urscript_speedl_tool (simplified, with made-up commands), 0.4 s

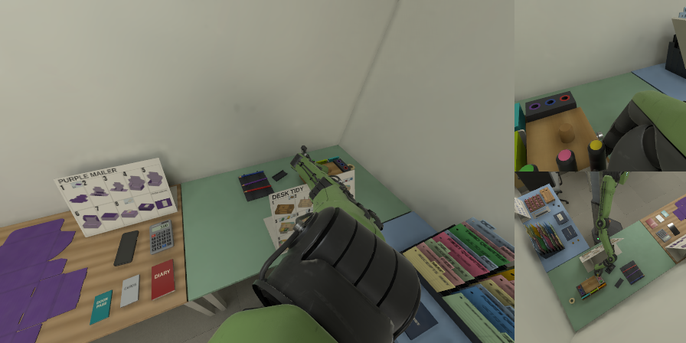R 334 675 653, 21 81 56, 94 -1 -34, 3, tips 15 34 125, 15 61 125, 7 45 63, -10 43 56. Base. Head -49 46. Camera 816, 0 72 70, 100 0 0

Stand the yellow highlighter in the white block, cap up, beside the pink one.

speedl(in_tool([0.001, -0.002, -0.001, 0.00, 0.00, 0.00]), a=5)
rq_move(242)
set_thumb([-0.002, -0.027, 0.007])
set_index([-0.003, 0.027, 0.008])
set_middle([0.000, 0.000, 0.000])
set_ring([0.000, 0.000, 0.000])
set_base([0.000, 0.000, 0.000])
set_head([0.00, 0.00])
